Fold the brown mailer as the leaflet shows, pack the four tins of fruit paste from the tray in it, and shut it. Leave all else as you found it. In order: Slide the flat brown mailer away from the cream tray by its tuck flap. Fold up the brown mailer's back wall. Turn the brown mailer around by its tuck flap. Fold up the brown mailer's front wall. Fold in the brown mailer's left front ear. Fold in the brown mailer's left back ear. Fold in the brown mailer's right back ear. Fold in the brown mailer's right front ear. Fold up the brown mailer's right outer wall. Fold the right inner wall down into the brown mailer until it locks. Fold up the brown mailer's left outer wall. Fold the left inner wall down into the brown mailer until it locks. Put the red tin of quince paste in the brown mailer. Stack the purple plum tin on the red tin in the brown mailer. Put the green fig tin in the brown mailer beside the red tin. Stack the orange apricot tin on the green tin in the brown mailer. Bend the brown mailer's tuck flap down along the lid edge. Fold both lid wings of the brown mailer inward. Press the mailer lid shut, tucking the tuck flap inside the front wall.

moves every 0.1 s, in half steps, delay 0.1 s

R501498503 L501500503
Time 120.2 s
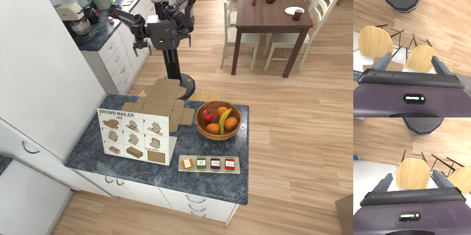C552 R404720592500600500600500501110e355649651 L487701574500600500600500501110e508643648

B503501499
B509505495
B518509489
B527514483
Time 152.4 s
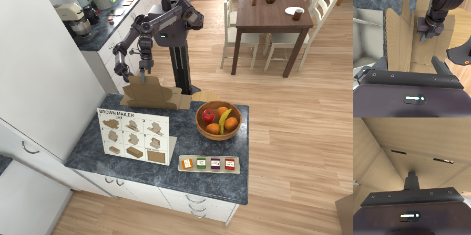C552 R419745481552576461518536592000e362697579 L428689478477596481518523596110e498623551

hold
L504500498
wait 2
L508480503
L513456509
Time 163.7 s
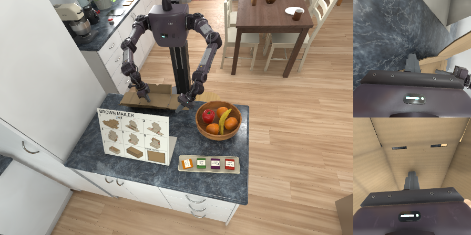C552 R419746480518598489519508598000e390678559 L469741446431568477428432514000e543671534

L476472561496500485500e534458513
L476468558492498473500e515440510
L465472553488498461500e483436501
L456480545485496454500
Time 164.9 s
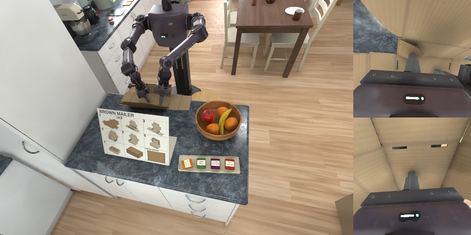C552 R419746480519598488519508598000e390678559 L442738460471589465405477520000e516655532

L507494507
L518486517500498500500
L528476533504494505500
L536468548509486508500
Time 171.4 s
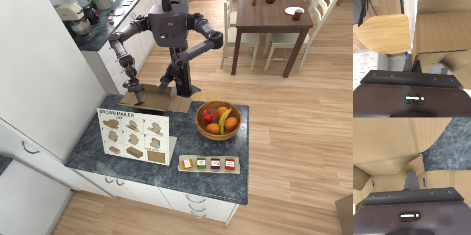C552 R406737469507589456407522530000e369669567 L440742500444583497471477407003e545670535

R498484525
R486472558497500498500
R481478583
R476490594498502496500
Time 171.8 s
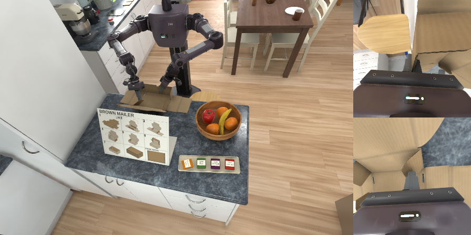C552 R404734480508589455407523529000e359668575 L439742500444583497470477407003e545670535

R472500597496502495500
R456508591494500494500
R440512580494500494500
R432516573496502495500e449508591
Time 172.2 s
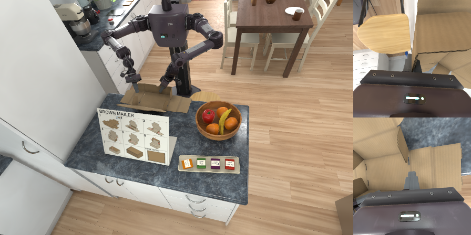C552 R394735499511586451409528529000e344671594 L439742500444583498470477407003e545670535

R436518571495502497500e457506594
R459518576493500496500e466506595
R491518585494500494500
R528514574496502495500
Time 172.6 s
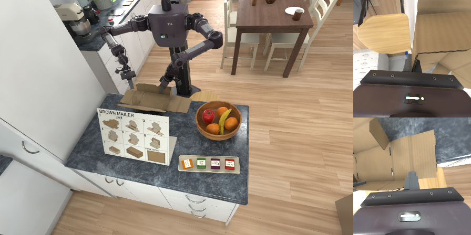C552 R385739516514584447410533529000e336672615 L439742500444583497471477407003e545670535

R557508548495502497500
R561504509
R549500477
R525492454
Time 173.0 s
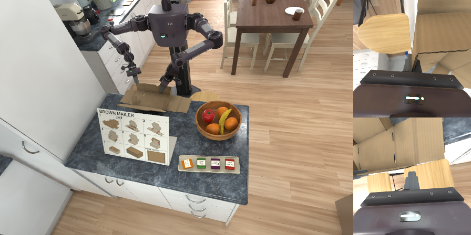C552 R396740519515582445411535529000e336674613 L439742500444583498470477407003e545670535

R502484443503498499500
R499482440507498500500
R510482437512496503500
R530486443519494503500
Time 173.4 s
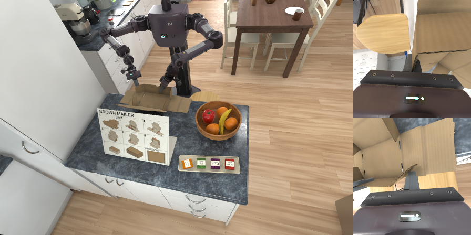C552 R397737506515586450410533529000e341672599 L439742500444582497472477407003e545670535

R548490453525492502500e559478397 Le494498498
R560494470525492502500e564468408
R568498488523494501500e565472421
R563502506516496501500e547488447
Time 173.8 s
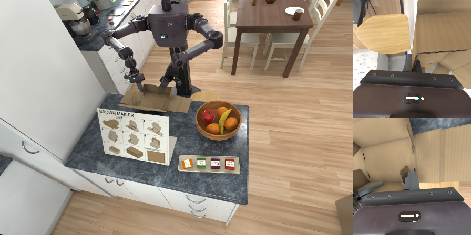C552 R409737499516594468408526529000e354667580 L440742500444583497471477407003e545670535

R554506519507498500500e526504472
R534504520
R513504513
R489498495
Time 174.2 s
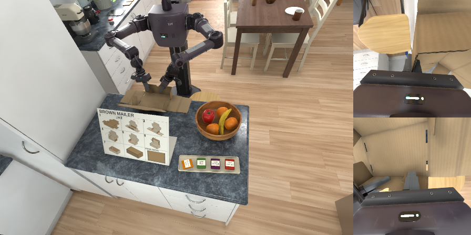C552 R417738502516595472408525529000e357667577 L439742500444583498470477407003e545670535

R468492479
R447490479493502500500
R430490490486504500500
R425494515484504499500
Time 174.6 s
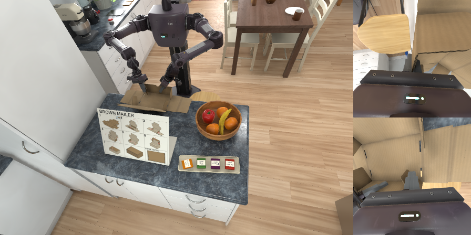C552 R407736497516593467408526529000e353667581 L440742500444583498470477407003e545669535

R426500540486502500500
R430506559484502506500
R433510568481506514540
R442510572478508519540
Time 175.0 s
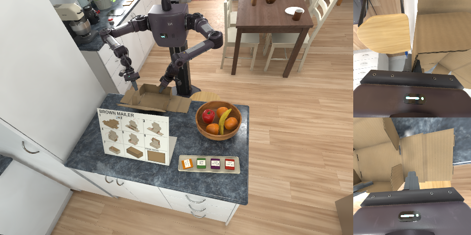C552 R391737508511589455408526528000e341670600 L439742500444583497471477407003e545670535

R451510573475508524540
R471508562477508521540
R491504542487504513540
R501502520494502506540
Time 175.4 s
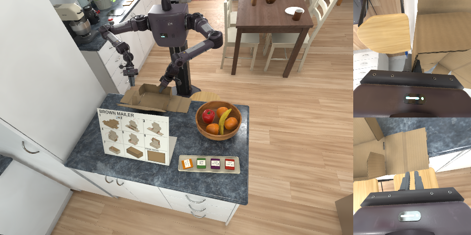C552 R383739521497581441406518530026e335672617 L439742500444583497471477407003e545670535

R501502506498502503528
R502500501
hold
hold
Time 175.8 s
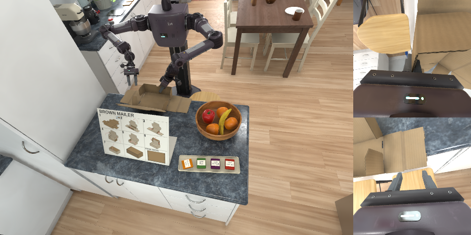C552 R383739522495580440406517530054e335672617 L439742500444583498470477407003e545670535

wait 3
R502498504 L503498502
R504496505 L505498503
hold
hold
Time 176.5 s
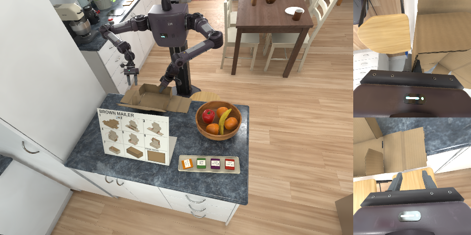C552 R383739522495580440406517530054e335672617 L440742500444583498470477407003e545670535

hold
R507508514497500508500
R514522526493500517500
R518546519485500526500 L502498504
R518562502477502531500
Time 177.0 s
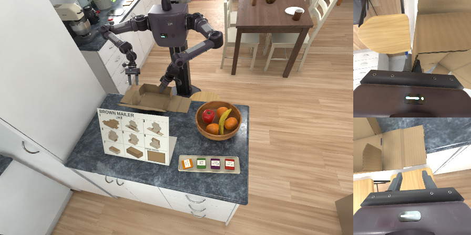C552 R385743525488577437405510530054e336674616 L440742500444583498470477407003e545670535

R508554488477502523500
R499536480478502514500e501514491
R492526476479500510500e503502485
R488520471478500507500e507498471
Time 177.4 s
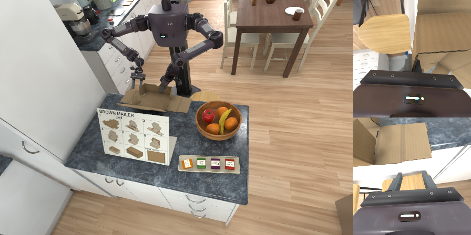C552 R386754522476563426405500531054e337679612 L440742500444583498470477407003e545670535

R479514455479500506500e512498457
R478504442482500505500e515494452
R487488455488500504500e510494471
R494472477496500499500e501490496
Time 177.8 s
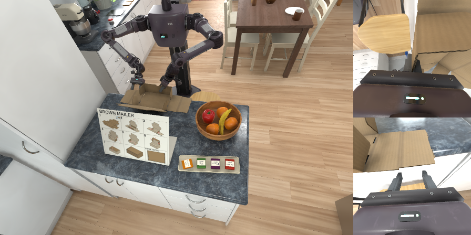C552 R382757512474552419405500531054e339678605 L440742500444583498470477407003e545670535

R497454491502498494500e490488527
R497442498506498487500
R502436497507500478500
R510432492506500473500
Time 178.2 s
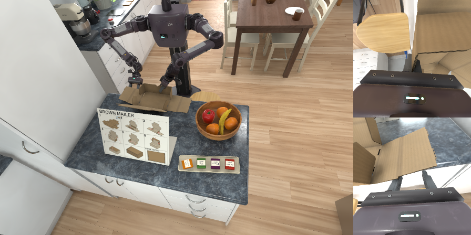C552 R382747510478555420405506530054e337675612 L439741500442581497472476407003e546671536

R523438487507500468500 L505506503502504494500
R537444484506498466500 L503504502506504494500
R541448482506496466500 L502502501512502493500
R541452482506496466500 L500500500519502493500
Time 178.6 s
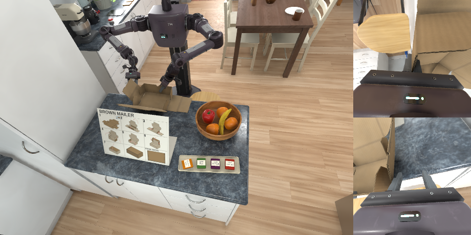C552 R387734507493562422408526529054e336672613 L440741500444583500471480407003e544670535

R531448482507496471500 L500500500523502491500
R520444484509494479500 L500500500523500491500
R518444483509494487500 L500500500517500492500
R525458481509496494500e513472458 L500498500511500495500
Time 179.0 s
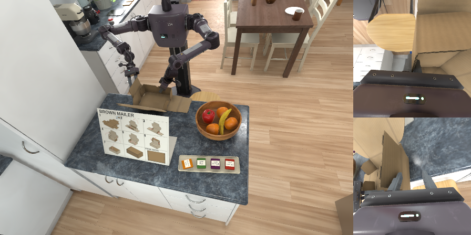C552 R393723503509567426413542528054e337669610 L439742499448585513470497405003e536669532

R536480471509496501500e522474438
R542498463512496508500e532482423 L503500502503502499500
R535512458517496514500
R525516454518496519500
